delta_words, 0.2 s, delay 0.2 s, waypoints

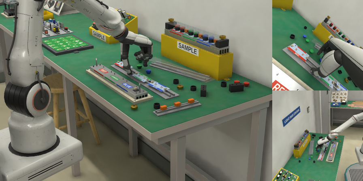R -13 656 1789, 8 99 8, 74 -12 66, 46, tips 21 21 177, 22 114 178, 9 62 106, -14 57 94, -31 56 84. Base. Camera 688, -1 39 92, 100 3 0

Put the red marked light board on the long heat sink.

R left 3 up 13 away 5 tipaway 0 close 4t500501500i500494491m500500500r500500500l501500499 B501500500
